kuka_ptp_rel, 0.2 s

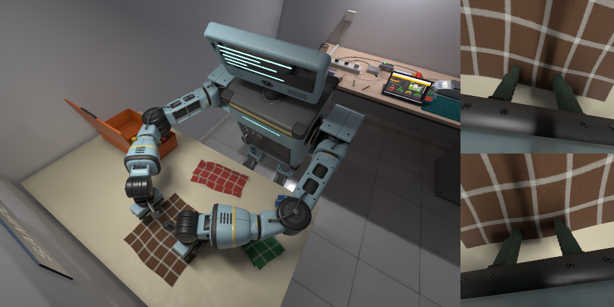R joints 103 28 -82 73 76 -88 -47, 603 -187 14, 0 -1 -100, 100 3 0, 52. L joints 106 7 -87 60 -101 85 -36, 599 33 13, 0 0 -100, -100 -1 0, 54. Torso joints 388. Base. Camera 744 262 831, -56 -37 -74, -61 79 6

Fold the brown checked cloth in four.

R: PTP_REL {A1 -0.02, A2 0.08, A3 0.03, A4 0.18, A5 -0.11, A6 0.08, A7 0.10}
R: GRIP(48.2)
L: PTP_REL {A1 0.02, A2 0.03, A3 -0.03, A4 0.12, A5 -0.08, A6 -0.03, A7 0.10}
L: GRIP(47.5)
